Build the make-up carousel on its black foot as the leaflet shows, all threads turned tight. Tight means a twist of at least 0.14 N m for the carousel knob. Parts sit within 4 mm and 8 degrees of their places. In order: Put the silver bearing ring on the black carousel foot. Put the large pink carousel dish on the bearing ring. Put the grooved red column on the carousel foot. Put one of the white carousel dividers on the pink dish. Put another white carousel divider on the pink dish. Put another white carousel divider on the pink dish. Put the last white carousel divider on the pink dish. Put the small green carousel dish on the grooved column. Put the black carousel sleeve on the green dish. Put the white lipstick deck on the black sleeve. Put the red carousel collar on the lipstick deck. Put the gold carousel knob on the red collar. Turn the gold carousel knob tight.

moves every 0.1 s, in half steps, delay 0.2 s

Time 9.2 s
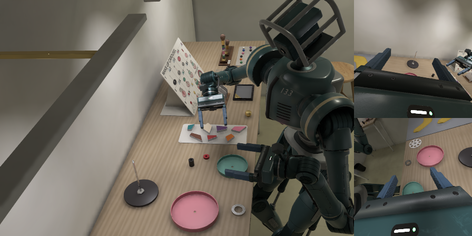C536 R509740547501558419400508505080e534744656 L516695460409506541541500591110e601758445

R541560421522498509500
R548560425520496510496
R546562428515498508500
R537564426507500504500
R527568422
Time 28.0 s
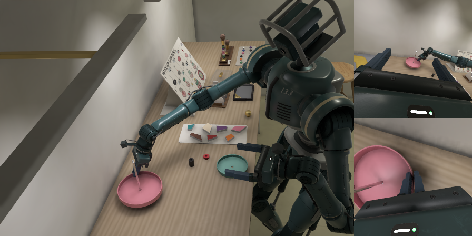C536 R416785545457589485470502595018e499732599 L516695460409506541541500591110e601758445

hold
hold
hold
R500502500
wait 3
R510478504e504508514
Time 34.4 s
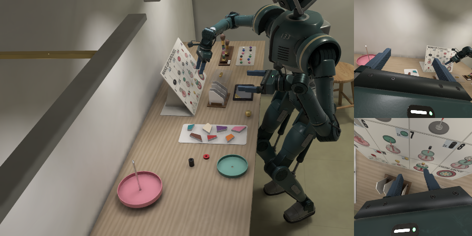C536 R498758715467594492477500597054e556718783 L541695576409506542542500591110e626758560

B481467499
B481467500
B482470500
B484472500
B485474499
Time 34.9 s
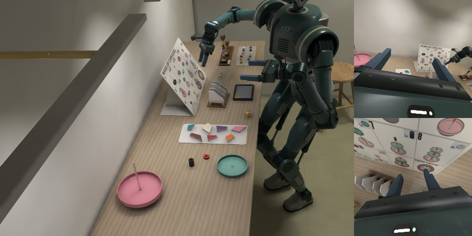C536 R503758737467594492477500597054e560718803 L546695597409506542542500591110e630758580

B486475500
B487477500
B488479500
B490482499
B491485500
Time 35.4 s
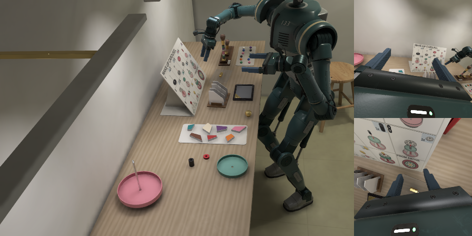C536 R506758750467594492477500597054e564718817 L549695610409506542542500591110e633758594

B493487500
B494489500
B495492500
B496495500
hold
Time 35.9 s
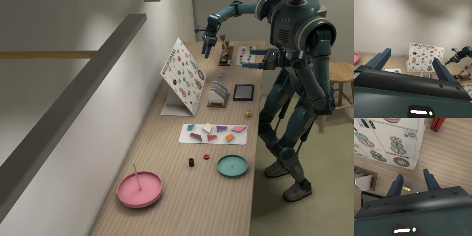C536 R508758757467594492477500597054e565718824 L551695618409506542542500591110e635758602

hold
hold
R482494514499490501500
R460486529497478506500
R440482546496466507500
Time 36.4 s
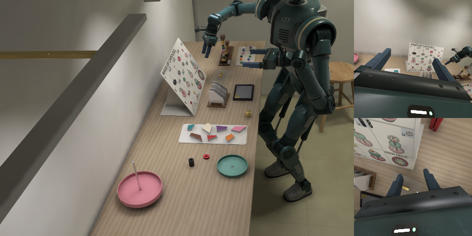C536 R506757759466594490472500596054e566717826 L551695618409506542542500591110e635758602

R429484552496458507500
R424486555495456509500
R419490557493456510500
R421494555493456510500
R418500552493454510500
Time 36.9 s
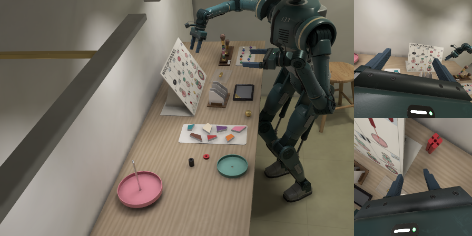C536 R486754774466590473439501579054e569712828 L551695618409506542542500591110e635758602

R419510545492454509500
R424520537493456507500
R440528522495464506500
R458528511496474504500
R478518504500486503500
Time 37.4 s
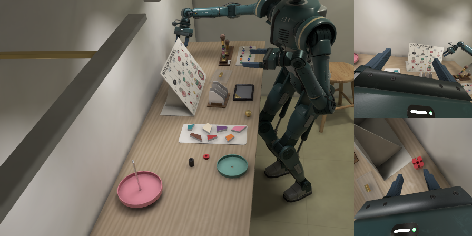C536 R469757783474586457416501554054e557721818 L551695618409506542542500591110e635758602

R492506500501494501500
hold
hold
hold
Re503492506
Re502482510
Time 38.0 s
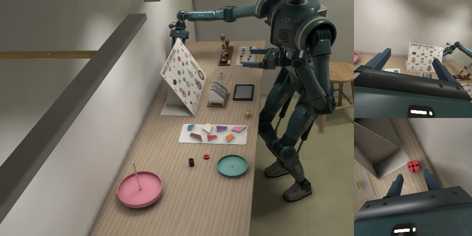C536 R466759783476586455412500548054e554722814 L551695618409506542542500591110e635758602

Re503476511
hold
Re502490504
hold
hold
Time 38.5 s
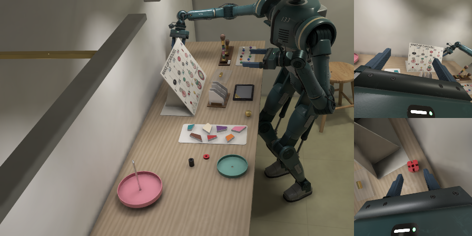C536 R466759783476586455412500548054e554718816 L551695618409506542542500591110e635758602

hold
R494524492
R489548482499502501500
R487560475
R486554477
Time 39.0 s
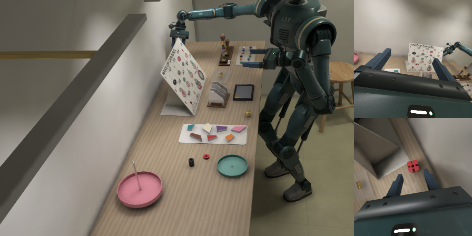C536 R465762782475586455412500548054e553720815 L551695618409506542542500591110e635758602

R489544479
R491532483
R494516492
hold
R500500500
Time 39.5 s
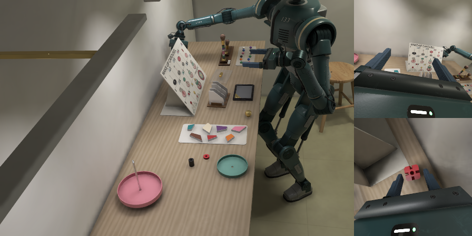C536 R462774777475585454413500548054e551724810 L551695618409506542542500591110e635758602

R501500501500500500460
R501500501500500500460
R500500500500500500460
R500500500500500500460
hold
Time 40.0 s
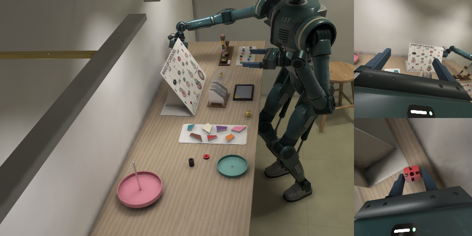C536 R462774777475585455413500548037e551724810 L551695618409506542542500591110e635758602

R500500500
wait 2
R503474500500502500500
R507448501500506500500
R525426509501516501500
R546418512500526500500
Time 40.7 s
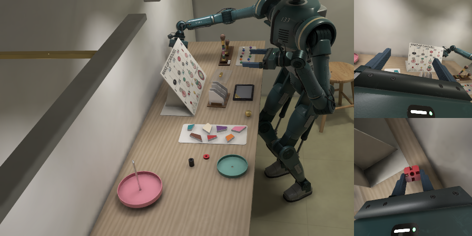C536 R463767777473586456414500551035e552722812 L551695618409506542542500591110e635758602

R563416514500532500500
R573418509499534499500
R578422500499534499500
R579424493499534499500
R576426482499534499500
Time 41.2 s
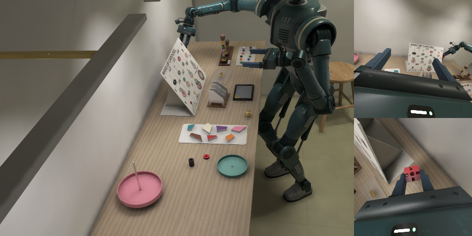C536 R481746779461585466433499574035e568707829 L551695618409506542542500591110e635758602

R572426471499534499500
R567426458500534500500
R562430449501534499500
R555432439500534497500
R548438435499532499500
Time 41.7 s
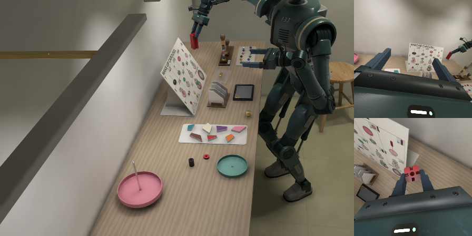C536 R500727769452586480459499591035e577696833 L551695618409506542542500591110e635758602

R535450443500528500500
R523464456500520500500
R513480474499512499500
hold
R501500499500500500500
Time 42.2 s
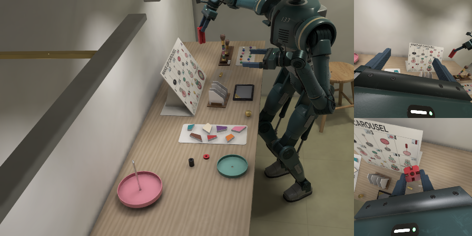C536 R507717758449585488477500597035e561706825 L551695618409506542542500591110e635758602

R500500500
hold
hold
B501502500
B503505500
B504508500
